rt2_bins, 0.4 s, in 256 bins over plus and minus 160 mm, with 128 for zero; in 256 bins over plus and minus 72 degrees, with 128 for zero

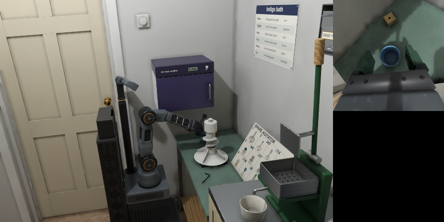R 495 172 90, 53 62 -58, 76 -65 1, 76. Base. Camera 8 -1577 963, 12 93 -36, 99 -15 -6

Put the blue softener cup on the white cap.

0 131 132 120 128 128 128 48 128 128 128
